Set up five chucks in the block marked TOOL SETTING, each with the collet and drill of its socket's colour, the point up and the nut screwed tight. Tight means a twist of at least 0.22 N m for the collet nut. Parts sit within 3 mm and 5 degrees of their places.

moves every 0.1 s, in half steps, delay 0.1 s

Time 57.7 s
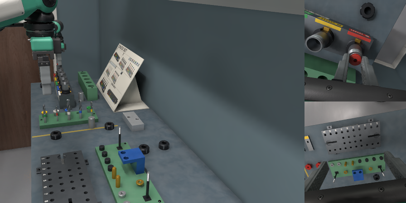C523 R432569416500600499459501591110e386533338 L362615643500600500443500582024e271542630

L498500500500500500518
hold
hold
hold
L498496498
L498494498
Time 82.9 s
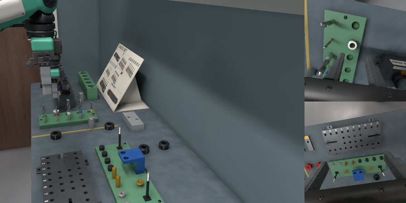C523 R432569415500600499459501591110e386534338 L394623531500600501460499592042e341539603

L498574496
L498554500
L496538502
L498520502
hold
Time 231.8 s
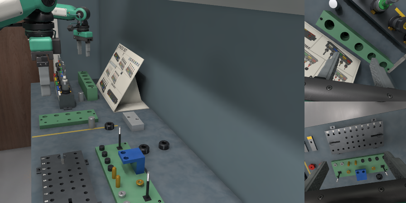C523 R434568408501600499461501592110e387534330 L409594617500600500422500563060e317533616

B513457477
B515450473
B516443469
L496496496 B517439467
B518435464
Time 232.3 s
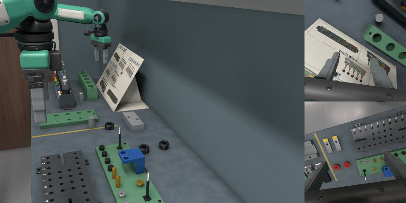C523 R445568375500600499470501595110e390534306 L439594585500600501428499570060e342533597

B519434463
B520431462
B519432464
L498498498 B518435465
B517440466
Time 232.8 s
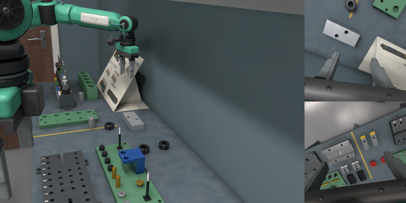C523 R455569319500600499484500599110e390534256 L480594528500600501439499579060e389533551

B517444469
B515450473
B513457476
B510465480
B508474486
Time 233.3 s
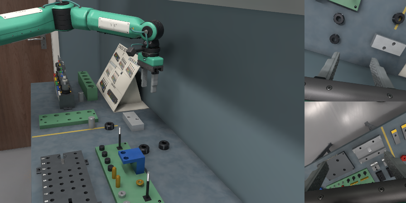C523 R457569285500600500493500600110e387534231 L501594491500600501447499585060e410533524

B505483491
B503492495
hold
hold
hold
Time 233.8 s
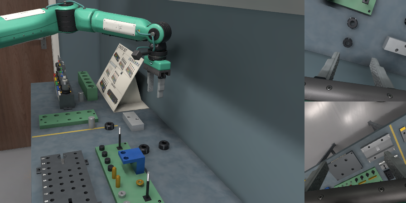C523 R456568277500600499495501600110e385534221 L505594482500600501449499586060e418533514

hold
hold
hold
hold
hold
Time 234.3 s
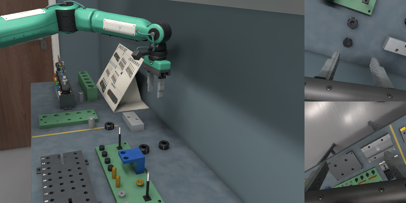C523 R456569277500600499495501600110e385534221 L505594481500600501449499586060e418533514

L502508500500484500500
L508520498500468500500
L520538498500462500500
L530556498500462500500
L536570496500462500500
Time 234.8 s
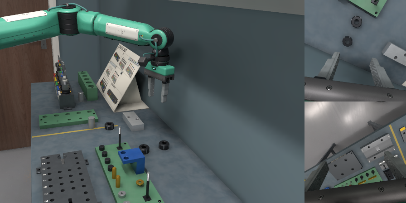C523 R456569277500600499495501600110e385534222 L509600481500600501431499573060e420535513

L536578496500462500500
L532582498500462498500
L524584498500462498500
L514582500500462498500
L504576500500462500500e518536478
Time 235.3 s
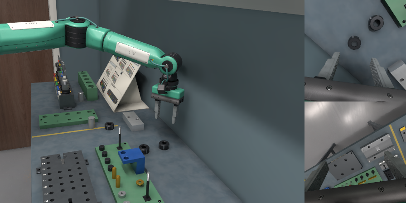C523 R456569277500600499495501600110e385534222 L517621481499600501410499544060e428545505

L500562502500462500500e514526482
L498550500500464498500
L498532500500478498500
L498516500
L498508500
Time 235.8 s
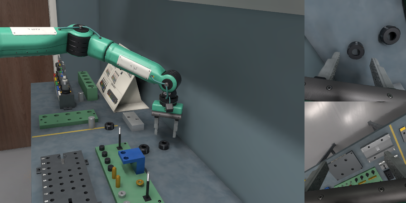C523 R456569277500600499495501600110e385534222 L518635481500600501402500518060e431551502

L498502502500500500500
hold
hold
L496510500
L494522502
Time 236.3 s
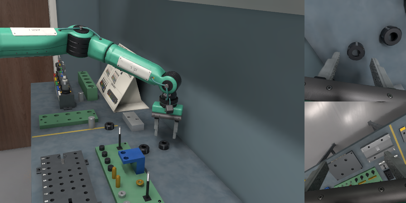C523 R456569277500600499495501600110e385534222 L518637481500600501402500518060e431553501

L494534502
L496538502
L498532500
L498518500
L498508500
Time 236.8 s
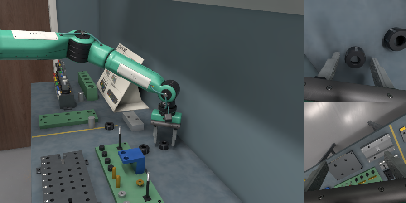C523 R457569277500600499495501600110e385534221 L517645481500600501402499518060e432557500

hold
hold
hold
L498496500500500500460
L498498500500500500460
L498498500500500500460
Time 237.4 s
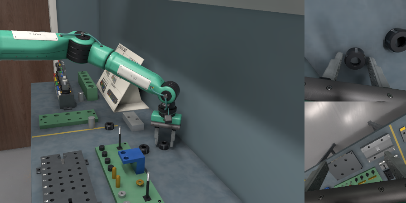C523 R456569277500600499495501600110e385534222 L517645481500600501402499518041e432557500

L496498502500500500490
L496498502500500500490
L498498502500500500490
hold
L498498500
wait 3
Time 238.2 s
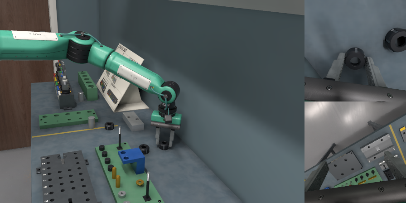C523 R456569277500600499495501600110e385534222 L517645481499600501402499519041e432557500

L496484500
L496464500500498498500
L498432502500484498500
L496408504500468500500
L488400512500462500500
L474404522500462500500e478448528
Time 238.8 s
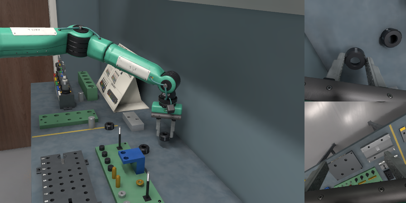C523 R456569277500600499495501600110e385534221 L517630481500600501400500503041e429548505

L454422542500460502500
L438436558498460502500
L428450568498462500500
L424450572500462500500
L424452572500462500500
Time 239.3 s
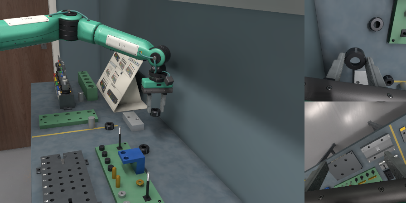C523 R456569277500600499495501600110e385534221 L503613494500600500405500468041e412539520

L424450574500460502500
L424452574500460502500
L426452572500462500500e426490540
L424452572500462500500
L424450570500460500500
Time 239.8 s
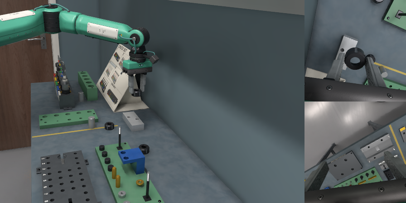C523 R456569277500600499495501600110e385534222 L485602511500600500421500439041e394536531

L426452570500460502500
L430454568500462502500
L438460558500462502500
L450468544500464500500
L466476532502478500500
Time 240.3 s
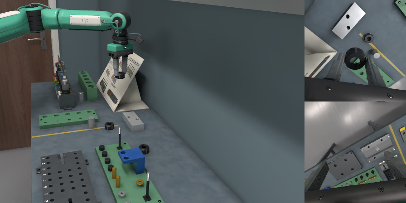C523 R456568277500600499495501600110e385534222 L466590528500600500448500415041e373539538

L480484520
L490492508
hold
L498498498500500500500
hold
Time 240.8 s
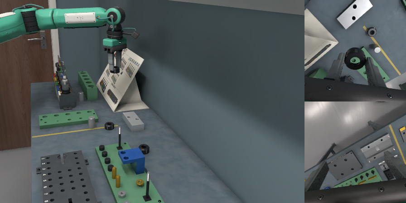C523 R456569277500600499495501600110e385534222 L461587533500600500456500410041e369541539

hold
hold
hold
L498496498
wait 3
B500500504
B500500515
B500500532
B500500547
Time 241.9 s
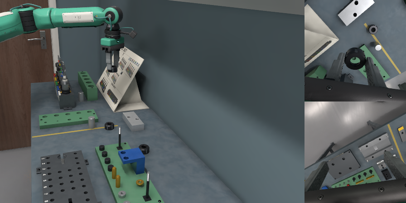C523 R459569280500600499492501600110e388534223 L457586536500600501459500409041e366540540

B500500559
B500500567
B500500570
B500500568
B500500561
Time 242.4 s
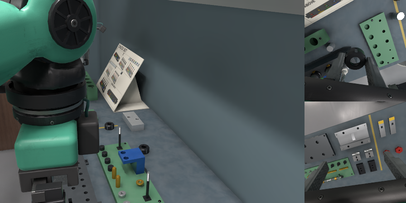C523 R480568315500600499468501595110e427534241 L413587561500600500483500401041e322541542

B500500552
B500500537
B500500520
hold
hold
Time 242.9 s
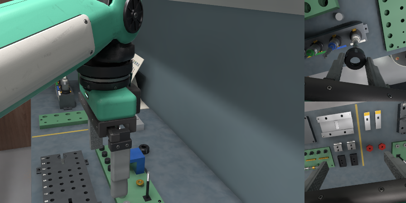C523 R486568332500600499457501590110e442534253 L391587569500600500494500400041e303541539

hold
hold
hold
L504498500500484500500
L510500500500470500500
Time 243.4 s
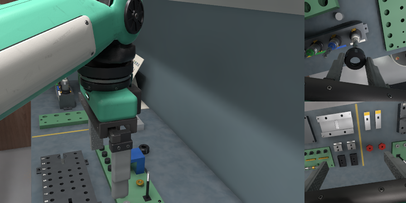C523 R486568332500600499457501590110e442534253 L392587569500600500499500400041e304540539

L510502500500476500500
L506504498
L502502498
hold
hold
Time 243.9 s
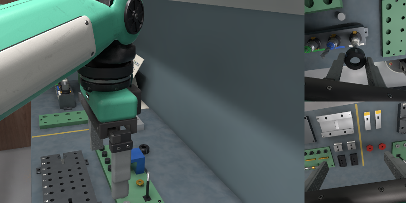C523 R486569331500600499457501590110e442534253 L394588569500600500509500400041e306540540

hold
hold
hold
L496496498
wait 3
L498520496
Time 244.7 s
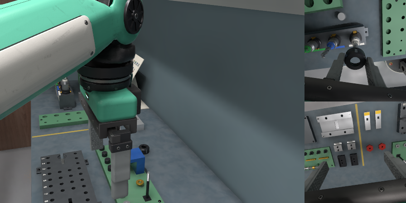C523 R486568331500600499457501590110e442534253 L394588569500600500509500400041e305540539

L496544496
L496562496
L498568498
L498572498
L498568498
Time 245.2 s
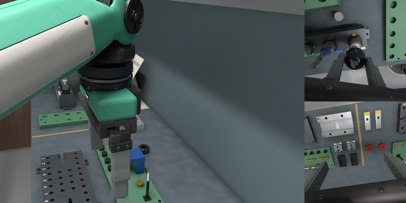C523 R486568331500600499457501590110e442534253 L393604569499600500509500400041e305543540

L498552498
L500536498
L500520498
L498512498
L498508498
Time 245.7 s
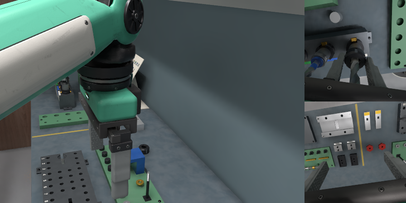C523 R486569331500600499457501590110e442534253 L394614569500600500509500400041e306545540

L498506498
hold
hold
hold
L498504500500542500500e504494500
L498502500500584500500
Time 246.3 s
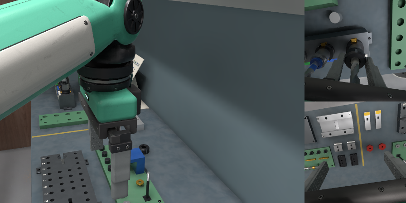C523 R486569331500600499457501590110e442534253 L394614569500600500509500400041e306545540

L498502500500602500500
L498502500500606500500
L498502500502606500500e504496500
L498502500502606500500
L498502500500604500500
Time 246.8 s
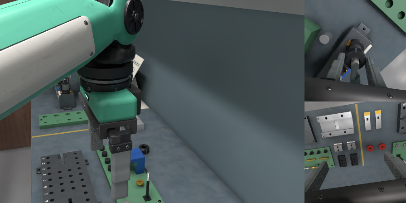C523 R486569331500600499457501590110e442534253 L394614569500600500429500429041e306545540

L498502502500604498500
L498502502500606498500
L500502502500604500500
L500502502502604500500e506494500
L500502500502604498500
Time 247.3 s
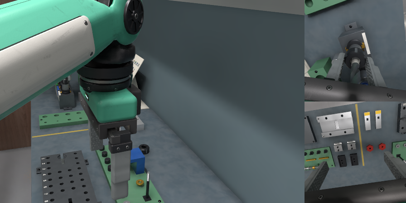C523 R486569331500600499457501590110e442534253 L393614569499600500403500526041e306545540

L500502500500604498500
L500502500500598500500
L500502500500562500500
L500502500500526500500
hold
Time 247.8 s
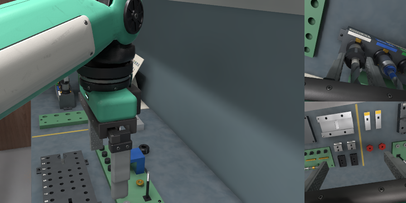C523 R486568331500600499457501590110e442534253 L393614569500600500446500584041e306545540

hold
L500502500500500498512
L498500500500492498500
L496498498500456500500
L496496498500414500500e504494500
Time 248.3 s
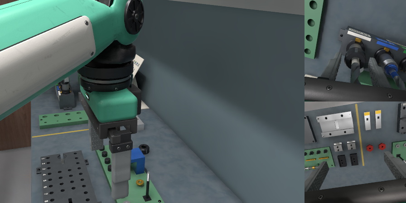C523 R486569331500600499457501590110e442534253 L394615569500600500445500584053e306545540

L498496498500392500500
L500496498500388500500
L498500498500390500500
L498498498500388500500
L498498498500388500500e506492500
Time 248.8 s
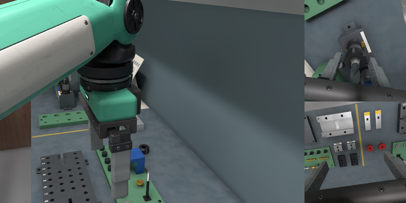C523 R486568331500600499457501590110e442534253 L393614569500600500400500508053e306545540

L498498498500388500500
L500496500500388500500
L498498498500388500500
L498498498500388500500
L498500498500388500500
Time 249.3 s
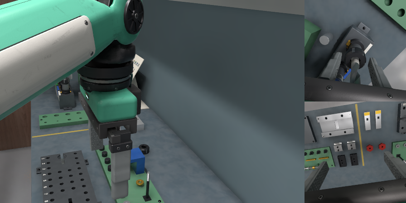C523 R486569331500600499457501590110e442534253 L393614569500600500441500419053e306545540

L498498500500388500500e504496500
L498498500500388498500
L500498498500390498500
L498498498500388500500
L498498498500388500500e506492500
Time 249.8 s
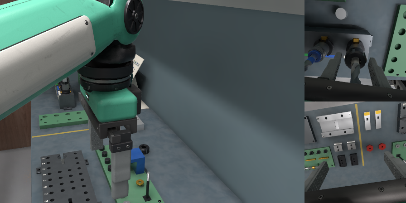C523 R486569331500600499457501590110e442534253 L393615569500600500539500408053e306545540

L498498498500388500500
L498498498500388500500
L498498498500390500500
L498498498498388500500
L498498498498388500500
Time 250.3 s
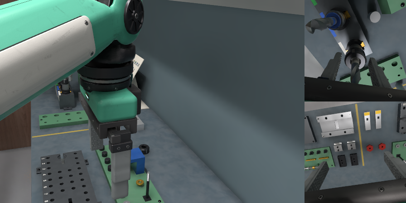C523 R486569331500600499457501590110e442534253 L393614569500600501599500486053e306545540

L498498500500388500500e504494500
L498498498500388500500
L500498498500390500500
L498500498498390500500
L498498498500388500500
